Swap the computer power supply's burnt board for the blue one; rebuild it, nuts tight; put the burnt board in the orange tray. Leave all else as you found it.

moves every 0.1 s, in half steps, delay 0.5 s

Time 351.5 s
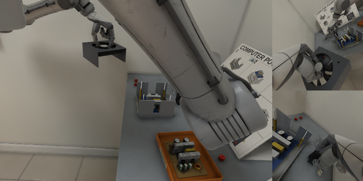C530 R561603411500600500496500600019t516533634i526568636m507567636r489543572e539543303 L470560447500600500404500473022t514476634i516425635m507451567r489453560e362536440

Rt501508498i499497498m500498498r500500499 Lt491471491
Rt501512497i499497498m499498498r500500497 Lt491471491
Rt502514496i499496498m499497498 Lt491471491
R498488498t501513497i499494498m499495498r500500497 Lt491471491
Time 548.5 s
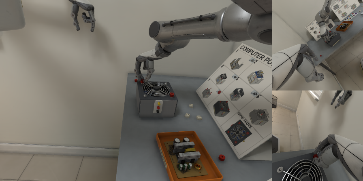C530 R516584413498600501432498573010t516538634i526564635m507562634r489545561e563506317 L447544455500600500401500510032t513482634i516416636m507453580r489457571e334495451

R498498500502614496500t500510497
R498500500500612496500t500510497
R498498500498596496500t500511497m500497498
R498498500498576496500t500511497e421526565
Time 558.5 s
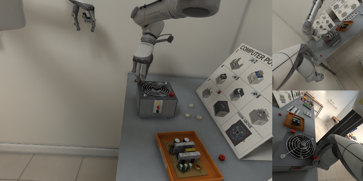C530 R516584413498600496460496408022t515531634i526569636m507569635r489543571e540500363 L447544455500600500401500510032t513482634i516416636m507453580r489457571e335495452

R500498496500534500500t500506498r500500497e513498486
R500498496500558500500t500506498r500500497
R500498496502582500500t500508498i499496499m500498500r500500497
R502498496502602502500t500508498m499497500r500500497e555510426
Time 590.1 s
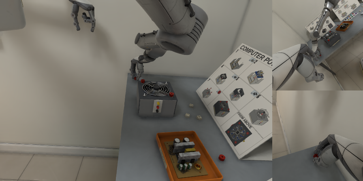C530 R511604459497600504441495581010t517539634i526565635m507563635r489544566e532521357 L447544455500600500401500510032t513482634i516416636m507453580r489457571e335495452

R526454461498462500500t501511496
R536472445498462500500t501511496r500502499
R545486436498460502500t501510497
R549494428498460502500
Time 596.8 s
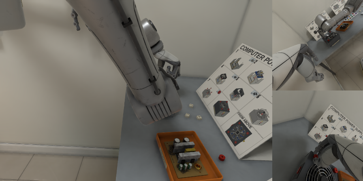C530 R542585415504600500600496503010t516538634i526564635m507562635r489547560e516553327 L447544455500600500401500510032t513482634i516416636m507453580r489457571e335495452

R502494496500410502500t500499500i500501500e579476419
R500498496500392502500m500502500
R500498496502386502500t500498500i500503500m500503500
R500500496502386502500t499495500i500505500m500506500r500499502e601426424
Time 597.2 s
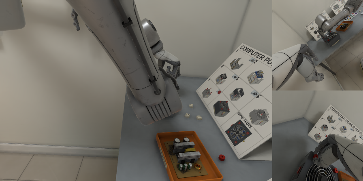C530 R542585415505600500600495506010t516537634i525565635m507563635r489547560e516553326 L447544455500600500401500510032t513482634i516416636m507453580r489457571e335495452

R500498496502386504500i500504500r500498506
R500498496502386504500r500497507
R500496496502388504500r500498507
R502496496502396504500r500499505
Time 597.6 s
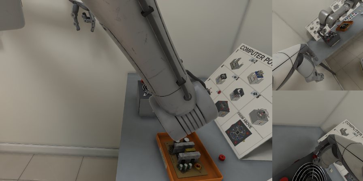C530 R542583415504600501580496559013t516536634i526566635m507564635r489547560e530549312 L447544455500600500401500510032t513482634i516416636m507453580r489457571e335495452

R506496496500404504500e562376559
R506496496500410504500r500500502
R502494498500410504500
R498492500498406504500
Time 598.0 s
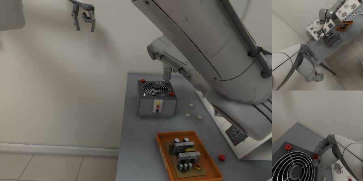C530 R542584415502600503511497599023t515531634i526570635m507569635r489545565e550531301 L447544455500600500401500510032t513482634i516416636m507453580r489457571e334495452

R496492500498398504500
R496494500498390504500
R494496500498386502500
R494498500496386500500
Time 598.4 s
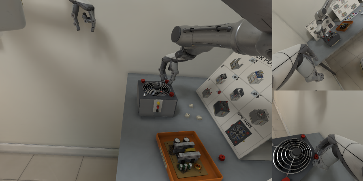C530 R543584414500600503444497583023t515531634i526570635m507570635r489544570e563507310 L447544455500600500401500510032t513482634i516416636m507453580r489457571e334495452

R496498500496388500500e422486635
R496496498496386498500
R496496498498386498500
R496498496496392498500e435490575
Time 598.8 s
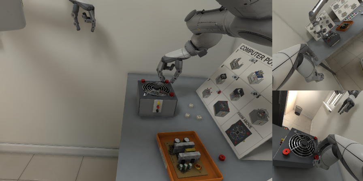C530 R543584414496600502401496515023t515531634i526570635m507570635r489544571e556506336 L447544455500600500401500510032t513482634i516416636m507453580r489457571e334495452

R498498496496428498500
hold
R500498496498494498500
R500498494
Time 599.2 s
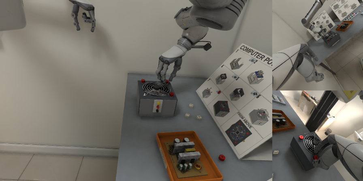C530 R543584415496600499421496438023t515531634i526570635m507570635r489544571e543504357 L447544455500600500401500510032t513482634i516416636m507453580r489457571e334495451

hold
hold
hold
hold
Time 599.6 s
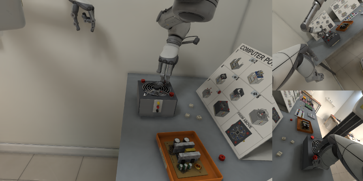C530 R542584415497600496453495412023t515531634i526570635m507570635r489544571e539503362 L447544455500600500401500510032t513482634i516416636m507453580r489457571e334495452

R500500496502502500500t501504500i500498500m500497500
R498504496502504500500t501506500i500496500m500496500
R498502496500506500500i500496500m500496500
R498500496500506500500t500500499i500496500m500495500
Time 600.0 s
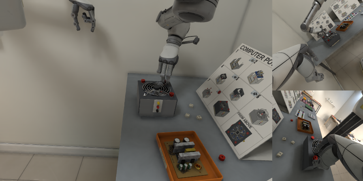C530 R542584415498600495454495412023t515531634i526570635m507570635r489544571e539503363 L447544455500600500401500510032t513482634i516416636m507453580r489457571e334495451

R500498496500508500500t500500499i500496500m500496500
R500498494500514500500i500496500m500496500
R500498496500536500500t500501500i500499500m499500500
R500498496500560500500t500506499i499500499m500499499r500500499
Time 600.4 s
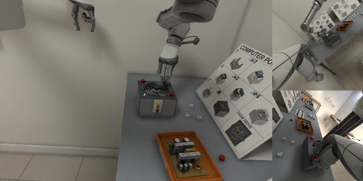C530 R542584415498600496452496412019t516533635i526568635m507567635r489544571e539503362 L447544455500600500401500510032t513482634i516416636m507453580r489457571e334495451

R500498494502584500500t501510498i499498499m500498499r500500497e540506456
R500498492502600500500t501512497i499497499m500496498
R502498492502608502500t501511497r500500497
R500498492502608502500t501512497i500496499m499496499r500500497e562514392
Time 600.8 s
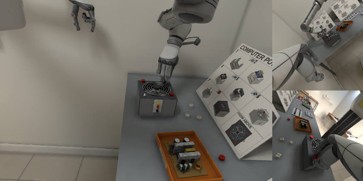C530 R542584415498600496446495416015t516532634i526563635m507562635r489544571e539503362 L447544455500600500401500510032t513482634i516416636m507453580r489457571e334495452

R500498494502610502500t501511497r500500497e557508384
R500498494502610502500t501510497r500500497
R500498494504610502500t501510497r500501497
R500498492504610500500t501511497i499494498r500501497
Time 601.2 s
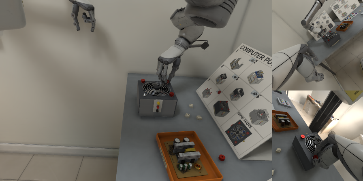C530 R542584415497600498410496457012t516534634i525562635m507561634r489544569e547504352 L447544455500600500401500510032t513482634i516416636m507453580r489457571e334495451

R498498492504604500500t500510497r500501497
R494498494504594502500t500509498r500501498e495544420
R492498496504592502500t500509498i498493498m500496498r500501498
R492500498504596500500t500509497r500501499
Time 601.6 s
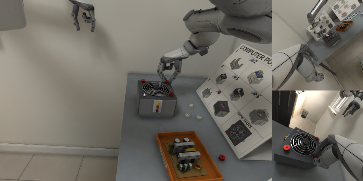C530 R543584415497600500405497532010t516536634i526563635m506560634r489544565e559506329 L447544455500600500401500510032t513482634i516416636m507453580r489457571e334495451

R492498498504600498500t500510497r500501499
R494498498504606498500t500510497
R496498500504610498500t500510498
R496498500502612496500t500510497
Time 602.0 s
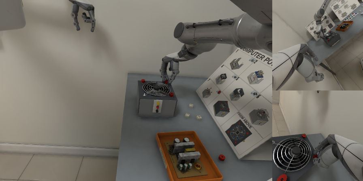C530 R543584415498600502452498588009t516536634i526563635m506560635r489545561e563509309 L447544455500600500401500510032t513482634i516416636m507453580r489457571e334495451

R498498500500610496500t500510497
R498498500500610496500t500511497m500497499
R498498500498602498500t500511497e412540595
R496498500498584498500t500511497m501498500
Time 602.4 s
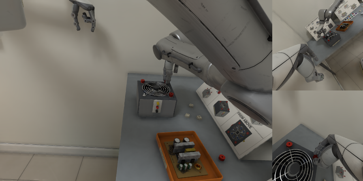C530 R543584414500600503521497598009t516536634i526563635m506560634r489546560e550532300 L447544455500600500401500510032t513482634i516416636m507453580r489457571e334495452

R498498500498558496500t500511497m501498499
R498498500498528496500t500511497
Rt500511497
Rt500511497
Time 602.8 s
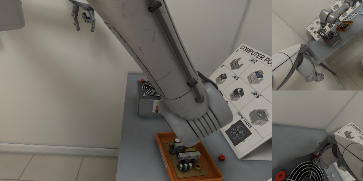C530 R542584414503600503589496546009t516535634i525562635m506559634r489546560e524552316 L447544455500600500401500510032t513482634i516416636m507453580r489457571e335495452

R500498498500500500500t500511497
R500496498500494500500t500506498i499497499m500498499
R500492498500478500500t500501500i500499500m500499500
R500492498500454500500t500499500i500501500m500501500e542488460
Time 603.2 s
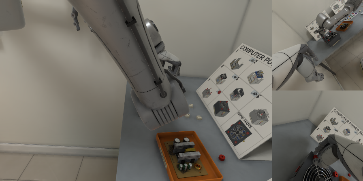C530 R542584415504600501599496514010t516535634i525562635m507560635r489546560e518553324 L447544455500600500401500510032t513482634i516416636m507453580r489457571e335495452

R502494498500422500500e569476431
R502498496502400500500t500499500i500501500m500502500
R502498494502392502500t500499500i500502500m500502500e596446414
R500498494502390502500t499496500i500505500m500505500
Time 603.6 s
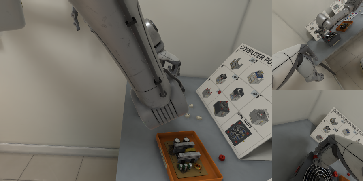C530 R542584415504600500599496515010t516535634i525562635m507560635r489546560e518553324 L447544455500600500401500510032t513482634i516416636m507453580r489457571e335495452

R500498496502388502500i500506500m500508501r500498505
R500498498502388504500t500498500
R502496498500390504500r500499506
R504494496500396504500m500502500r500499506
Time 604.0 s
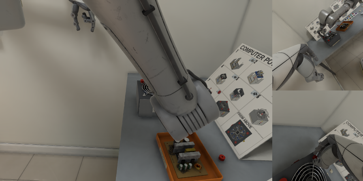C530 R542584415504600502580495560013t516534635i525563635m507561635r489546560e530549311 L447544455500600500401500510032t513482634i516416636m507453580r489457571e335495452

R506496496500404504500r500499506
R506494498500410504500
R504494498500408504500
R498492500500404504500
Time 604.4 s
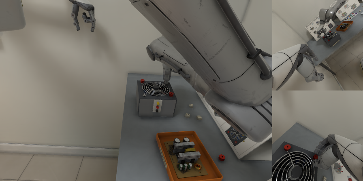C530 R542584415502600503512496599023t515530635i526569635m507568635r489545564e550531301 L447544455500600500401500510032t513482634i516416636m507453580r489457571e334495452

R496492500500398504500
R496494500498392502500
R496496500498388502500
R496496500496388500500
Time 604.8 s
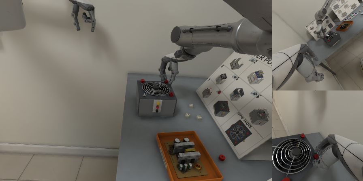C530 R543584414499600503445497583024t515531635i526570635m507570635r489543571e564507310 L447544455500600500401500510032t513482634i516416636m507453580r489457571e335495452

R496496500496390500500e427486633
R496496498496390498500
R496496498496390498500
R496498496496390498500e433490579
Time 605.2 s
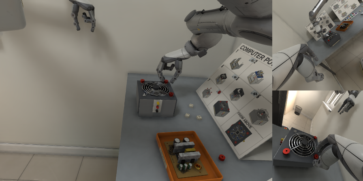C530 R543584414497600502403496526024t515531635i526570635m507570635r489543571e559506329 L447544455500600500401500510032t513482634i516416636m507453580r489457571e334495452

R498498496498420498500
R500496496498464498500
R500496496
R500498496498498498500
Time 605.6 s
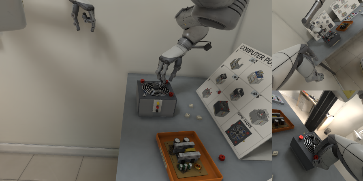C530 R543584415496600499414496449024t515531635i526570635m507570635r489543571e547504353 L447544455500600500401500510032t513482634i516416636m507453580r489457571e334495452

hold
Rt500502500i500499500m500499500
R498500496500502500500t501505500i500496500m500496500
R498502496500504500500t501506500i500495500m500495500
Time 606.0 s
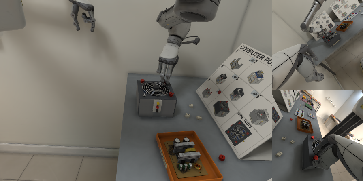C530 R542584415497600497453496412024t515531635i526570635m507570635r489543571e540502362 L447544455500600500401500510032t513482634i516416636m507453580r489457571e334495452

R500502496502506500500t501506500i500495500m500495500
R500500496502506500500t500500499i500495500m500495500
R500500494500508500500t500502499i500499500m500499500
R498500496500512500500t501507498i500499499m500498499r500500499
